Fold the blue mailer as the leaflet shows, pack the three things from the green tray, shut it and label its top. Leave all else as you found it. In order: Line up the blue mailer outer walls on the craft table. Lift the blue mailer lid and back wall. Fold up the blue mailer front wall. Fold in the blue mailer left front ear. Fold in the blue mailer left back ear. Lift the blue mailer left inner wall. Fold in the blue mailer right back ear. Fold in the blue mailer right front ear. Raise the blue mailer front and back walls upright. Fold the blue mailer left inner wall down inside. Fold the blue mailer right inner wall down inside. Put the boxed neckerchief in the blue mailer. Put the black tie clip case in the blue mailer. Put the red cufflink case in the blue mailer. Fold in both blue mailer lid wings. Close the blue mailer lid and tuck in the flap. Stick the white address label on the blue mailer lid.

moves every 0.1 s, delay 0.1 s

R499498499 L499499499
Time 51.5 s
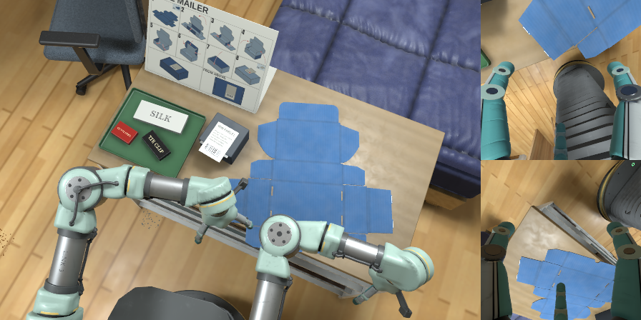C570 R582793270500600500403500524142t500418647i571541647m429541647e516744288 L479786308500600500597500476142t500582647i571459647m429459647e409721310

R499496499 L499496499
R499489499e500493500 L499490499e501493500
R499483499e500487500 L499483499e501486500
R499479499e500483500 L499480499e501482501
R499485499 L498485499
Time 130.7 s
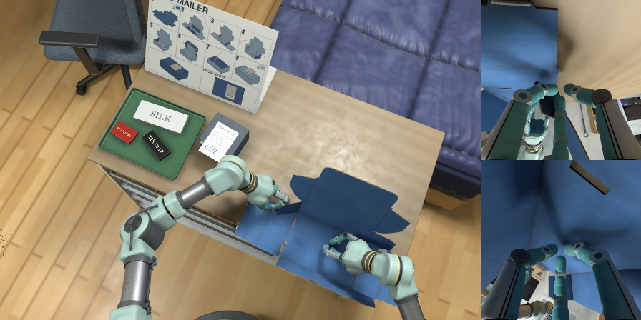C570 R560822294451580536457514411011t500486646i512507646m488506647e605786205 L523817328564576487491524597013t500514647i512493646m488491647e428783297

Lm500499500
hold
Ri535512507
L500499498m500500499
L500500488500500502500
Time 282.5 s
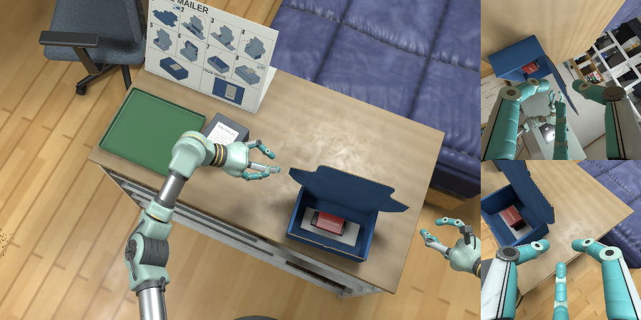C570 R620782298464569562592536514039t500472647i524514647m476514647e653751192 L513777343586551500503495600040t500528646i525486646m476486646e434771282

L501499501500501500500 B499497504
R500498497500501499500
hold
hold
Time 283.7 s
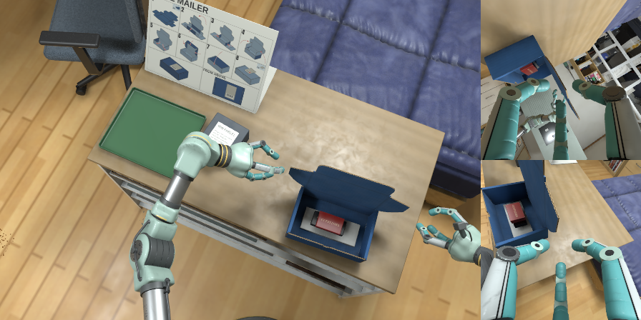C570 R618782305452564560587524543039t500472647i524514647m476514647e652753199 L516779343586551500503495600040t500528646i525486646m476486646e437771282

R493499518514480495500 L506504498
R493499518515480495500 L506504498
R494499517515482495500 L506503498
R495498511511488496500 L504502498
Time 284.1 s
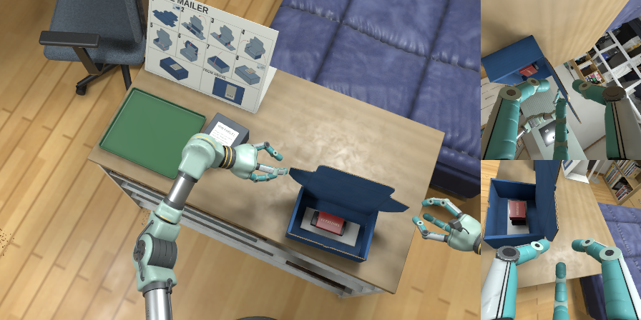C570 R615782311442558557575511565039t500472647i524514647m476514647e649756206 L519781343586551500503495600040t500528646i525486646m476486646e439772282

R497498505506494498500
hold
hold
L499498499
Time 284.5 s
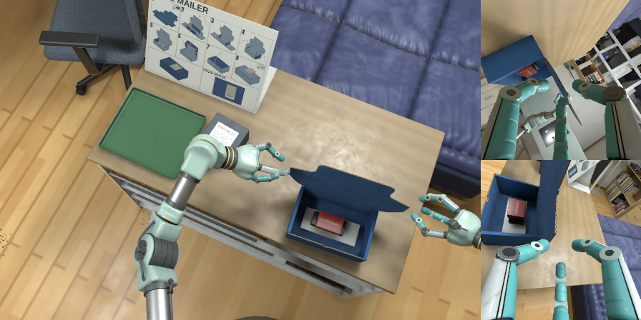C570 R615782313438555556570504572039t500472647i524514647m476514647e648758210 L520782342586551500503495600040t500528646i525486646m476486646e440773282

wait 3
L498498499
hold
hold
R490498502499500500500 L507498496
R482499505499500501500t500501500i499499500m501499500 L515498492
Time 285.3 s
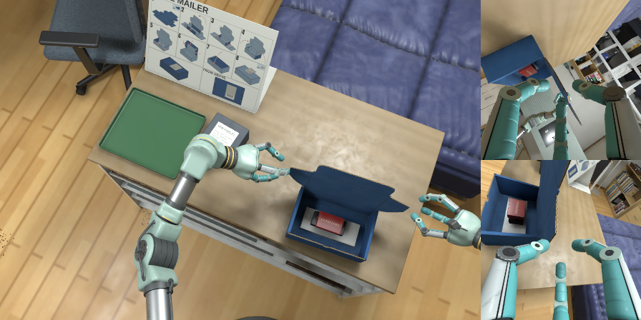C570 R614782313439555556570505571039t500472647i524514647m476514647e648758210 L520782343586551500503495600040t500528646i525486646m476486646e440773282

R476499507t500502500 L521499490t500496499i495503499m505503499
R478499506t500504500i497498500m503498500 L520499491t500497500i497501500m502501500
R482498504t500504499i495497498m505497498 L515499493t500498499i497502499m503501499
R487498502t500503500i497498500m503499500 L510498495t500493498i492505497m508504497
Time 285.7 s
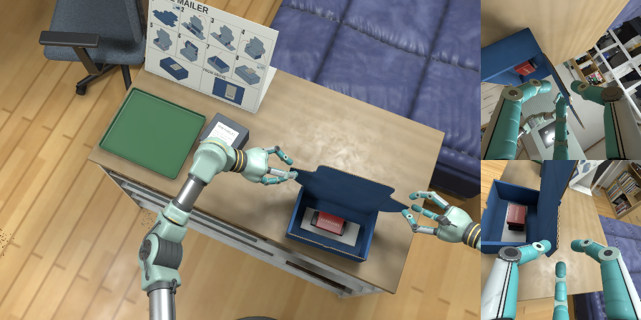C570 R608782316438555556570506572034t500475647i522512647m478513647e647759212 L526782340586551500503495600034t500525646i522488646m478488646e442774282

R491498500t500502499i497498499m503499499 L506498497t500496501i497502501m503502501
R494498499t500507498i491495497m508495497
Rt500502499i498499499m502499499 L501499499t500499500i498501500m501501500
Rt500506498i493496497m507496497 Lt500500501i500499500m499500500
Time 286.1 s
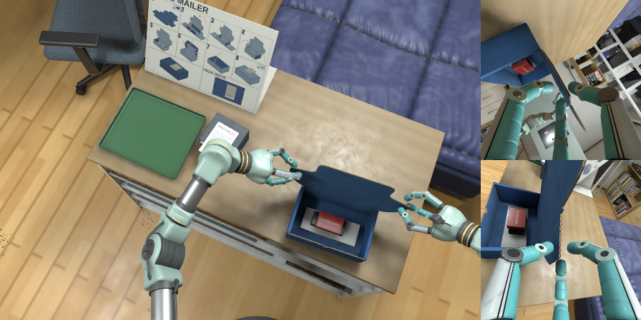C570 R605782316438555556570506572021t500480645i516509645m484509644e646759213 L529782339586551500503495600026t500521647i518490647m482490646e444774282

Rt500499501i500501501m499501501 Lt500501500
Rt500503499i495498498m504498499 Lt500499500i499500500m501500500
Rt500497501i504502502m496502502 L499498500t500494497i492505497m508504497
R498498499t500503499i497498499m503498499 Lt500498500i499501500m501500500
Rt500499502i503502503m498501503 Lt500494498i494504497m506504497
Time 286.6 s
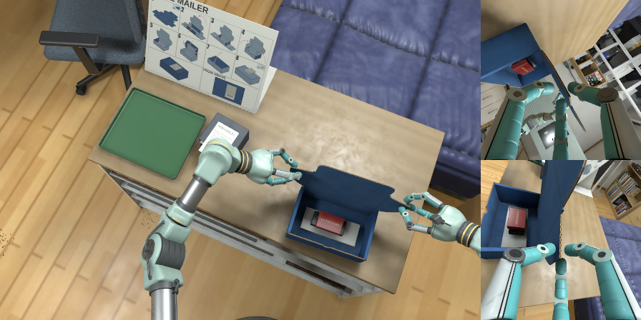C570 R605782316438555556570506572017t500482645i513508644m486508644e646759213 L529782340586551500503495600021t500519646i516491646m484491645e444774282

Rt500502500i497498499m503498499 Lt500501501i503499502m498499502
Rt500507497i490494495m510494495 Lt500498499i496502499m504502499
Rt500510496i488493494m512493494 Lt500494497i492505496m508504496
R498498498t500511495i487493493m513492493 Lt500488494i484509491m515509491
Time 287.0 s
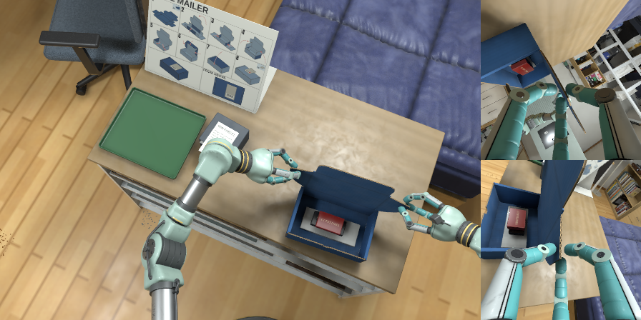C570 R605782316438555556570506572011t500484645i511506644m488507644e646759213 L529782340586551500503495600016t500517645i513492645m486492645e444774282

Rm510493494 Lt500489495m513508492
R499498498t500510496i491495495m510493494 Lt500491496m509506495
L499499500i491506494
R499498498m510493494 Lt500491496i490506494m509506495
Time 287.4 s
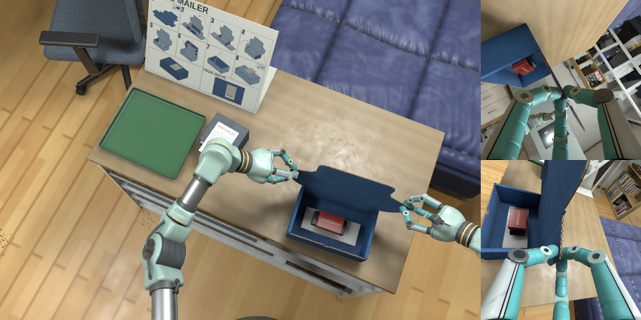C570 R604782316438555556570506572001t500488644i505503642m493505642e646759213 L529782340586551500503495600002t500512644i506496642m494496642e444774282

Rt500510495i490494494m511492493
R498498497 L499498500
Rt500511495 Lt500490495m510507494
R498498497 L499499501
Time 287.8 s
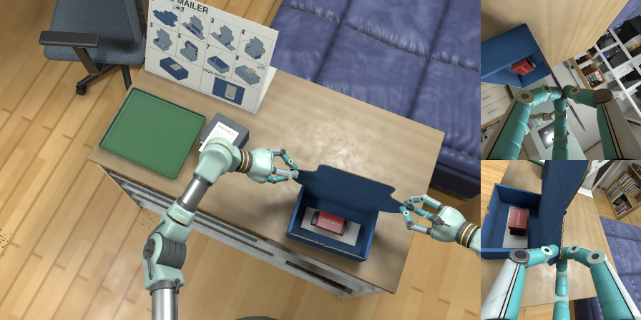C570 R604782316438555556570506572001t500488644i505503642m494505643e647759213 L529782340586551500503495600001t500512644i506496642m494496642e445774282

Li489507493
Ri489493493m512492492
R497499496498503501500 L498499497497497502500
R494499492496507502500t500511494 L497498492492492505500t500489495
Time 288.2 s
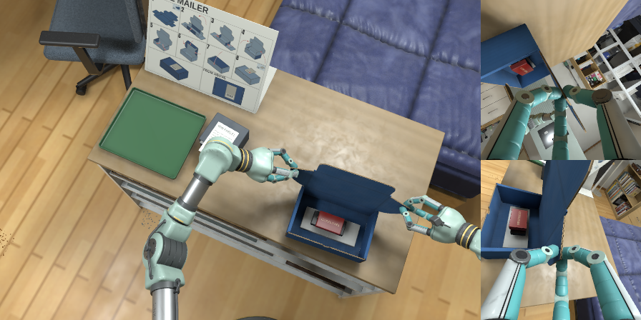C570 R604782315438555556570506572001t500488645i505503642m494505643e647759212 L529782341586551500503495600001t500512644i506496642m494496642e445773282

R492499488493510504500 L497498487488488508500
R490499487492512505500m512491492 L498498484486486510500
R488499487491512506500 L500498483485484510500m511508493
R487499489492513506500i489494493 L502498483486484509500i488506493
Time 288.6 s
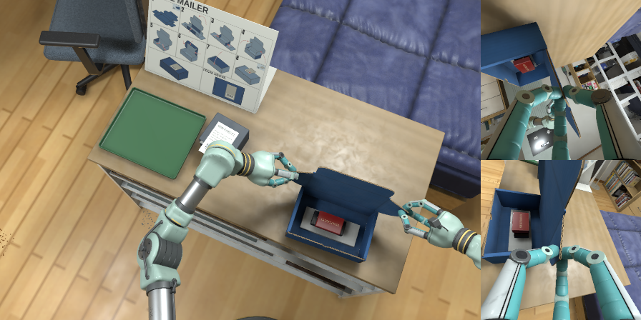C570 R603782312442557559577514562001t500489644i505503642m494506643e649758207 L528782337581559504490508599000t500511644i506497642m495495642e440771282

R486499490492513505500 L504498483488482509500
R485499492492513504500 L506498483492481508500
R484498493492513503500 L508499484494479508500
R485498495492513502500 L509499485496478507500
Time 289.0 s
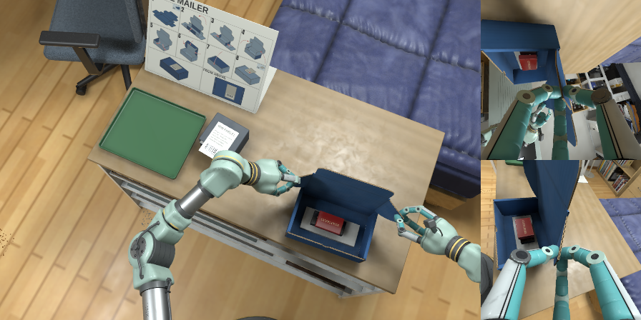C570 R600782309447559561584523550000t500489644i505503642m494506643e650757205 L529781333573567511470518594000t500511644i506498643m495496642e437768282

R484499496492513502500 L510499486497478507500
R484499497491514501500 L510500487497479506500
R484499497489515500500 L510500488497480507500
R484499497486516499500 L510500488496482508500
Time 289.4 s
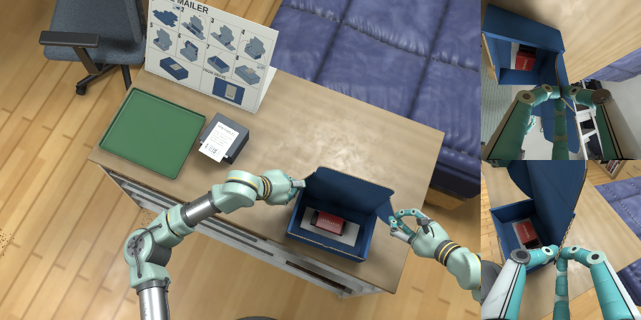C570 R596782307456564563590529534001t500489645i505504642m494506643e650755206 L531781329563573526446518582000t500511644i506497643m495496642e436764283

R483500498484516498500 L511501489495483509500
R483500498484517497500 L511501489494484510500
R484500499484518496500 L511501490495484510500
R484501500485518496500 L511501491496484510500
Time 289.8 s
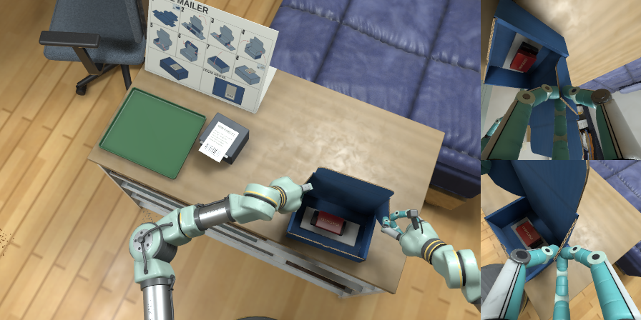C570 R592782306469574559595531511001t500489645i505505643m494506643e647752213 L534782326549580534428515568000t500511644i506497643m495496643e442757286

R487500500488515497500 L509501493497486508500
R491500500492509498500
R495501500496504499500 L503500497
hold
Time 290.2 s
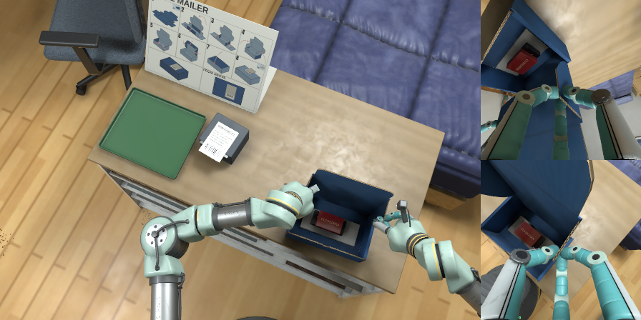C570 R589782306483583552596527488001t500489645i505505643m494505643e643747223 L536782324535586538416510554000t500511644i506496643m495496643e449750288

hold
hold
R490505494500501500500 L502504491501501500500
R484510489500503500500 L502509484504500501500
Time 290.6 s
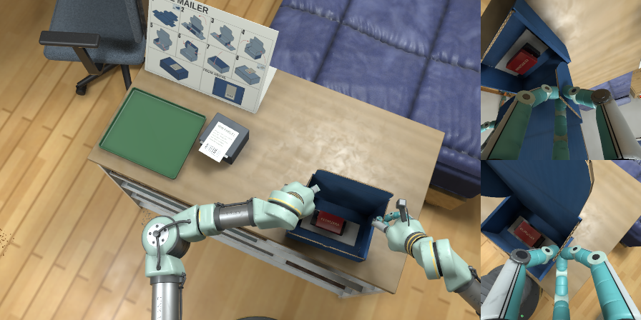C570 R588782306484584552596527487001t500489645i505505643m494505643e643747223 L536782324534586538416510553000t500511644i506496643m495496643e450749288

R482513485502506500500 L501513480510498501500
R485514485503508500500 L500514481515496501500
R489515485504509501500 L499515482518496500500
R491517485505509502500 L498517482518497500500
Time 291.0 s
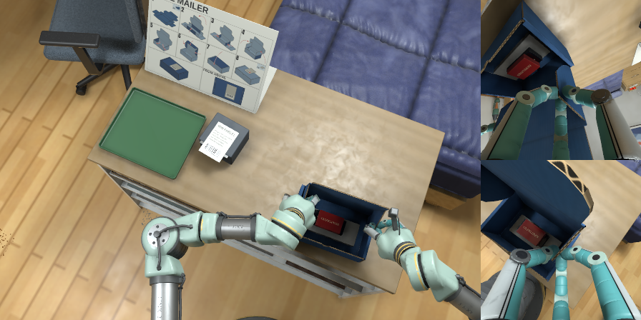C570 R584786302488582556594527481001t500489645i504506643m494505643e643749223 L536786318532581550414502551000t500511644i505495644m494497643e449751287

R492523484506505504500 L496522481515499501500
R493527482507502505500 L494526480512502502500
R498529481506499505500 L490528482508503503500
R502528482505499505500 L488526486506503503500
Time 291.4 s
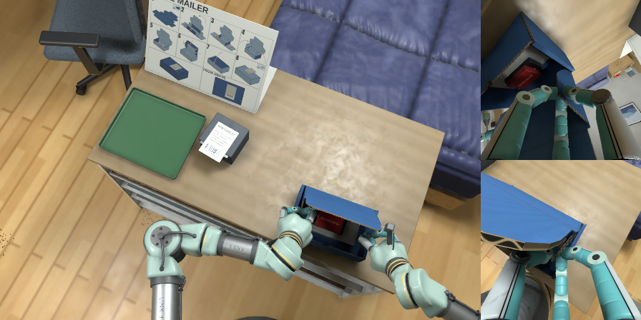C570 R582794295488577563592533478001t500488645i505505643m494505643e645756217 L534794312530571564414492550000t500511644i505495644m494497643e448760286

R503520487 L490518491
L494509494
Rt500512494
R499501498500499500500 Lt500489495i488509491
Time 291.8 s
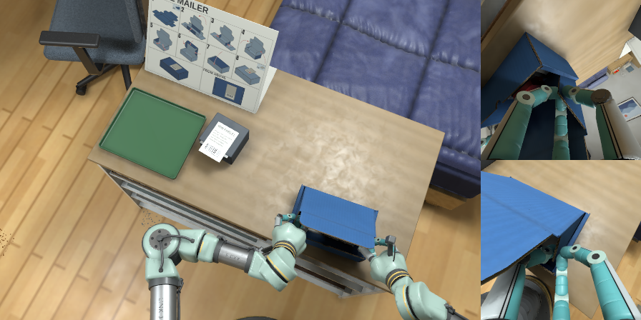C570 R583799292485574565591536479001t500488645i506504643m495505643e647760212 L532799310530569566415489551000t500511644i505495644m494497643e446763285

hold
R499500499
hold
Lt500494497i494505496m506503497
Lt500500499i499500500m501500500
Lt500502500i501499500m499499500
Lt500503500i502499500m498499500
